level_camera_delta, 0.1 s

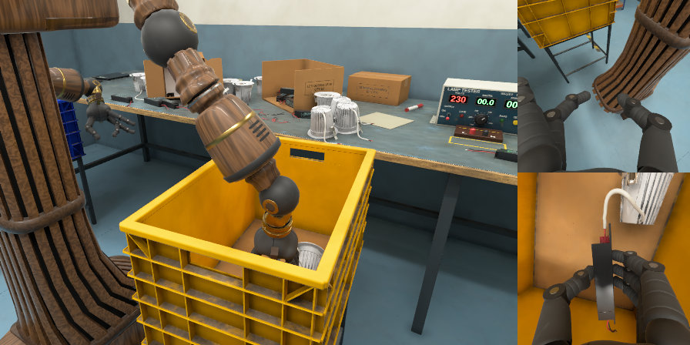R 32 540 632, -2 97 23, 99 5 -11, 20, tips 0 -19 144, 23 18 147, 0 18 146, -23 18 146. L -576 416 1255, 41 59 -70, -87 3 -49, 40, tips 0 30 145, 23 -102 130, 0 -28 147, -23 -99 132. Camera 1172, 0 42 91, 100 0 0

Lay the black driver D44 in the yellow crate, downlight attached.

R489507498500505500485t500528486i500482494m500482494r500482492 L500500500500500500501t500500500i500500500m500500500r500496496
